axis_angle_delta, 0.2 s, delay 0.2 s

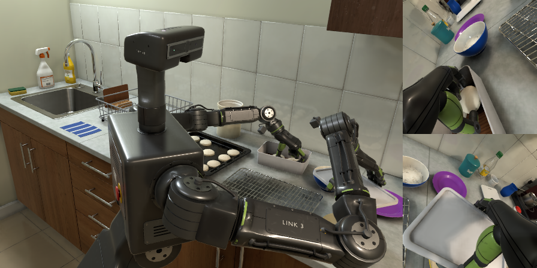R 557 -123 1073, 1 -1 -100, 100 -5 1, 96, tips 16 -26 115, 21 120 115, 4 120 117, -11 119 115, -28 112 97. L 651 271 927, 10 -5 -99, -63 77 -10, 32, tips 14 -15 109, 16 -79 109, 6 -45 63, -10 -43 56, -22 -42 51. Base. Camera -145 -723 1575, 35 85 -40, 93 -36 3

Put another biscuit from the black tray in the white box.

right position: 0.0 0.0 0.0; thumb: -0.4 0.3 0.1; index: 0.0 -0.9 0.4; middle: 0.0 -0.6 0.2; ring: 0.0 -0.7 0.3; little: 0.0 0.0 0.0
left position: -0.1 0.0 -2.0; rotation: 1.00 -0.04 -0.01 0.4; gripper: 1.7; thumb: 0.0 -0.6 -0.1; index: 0.1 0.5 -0.1; middle: 0.0 0.0 0.0; ring: 0.0 0.0 0.0; little: 0.0 0.0 0.0
base: 0.0 0.0 0.0
